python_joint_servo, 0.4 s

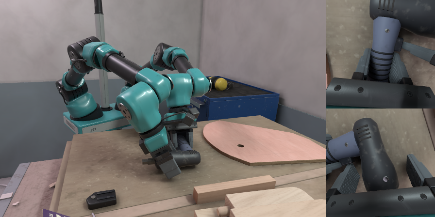R joints -2 59 50 3 55 124, 860 -220 28, 28 38 -88, 80 -59 0, 94. L joints -20 68 46 159 -52 -4, 812 -129 28, 35 -15 -93, -51 -86 -5, 37. Camera 1251 -574 345, -73 61 -30, 64 77 1
right.servo_j([-0.035, 1.029, 0.864, 0.055, 0.960, 2.165])
right.gripper.move(0.094)
left.servo_j([-0.342, 1.195, 0.795, 2.778, -0.901, -0.071])
left.gripper.move(0.037)

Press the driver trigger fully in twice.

right.servo_j([-0.018, 0.967, 0.931, 0.062, 0.945, 2.164])
left.servo_j([-0.343, 1.189, 0.796, 2.779, -0.905, -0.072])
left.gripper.move(0.000)
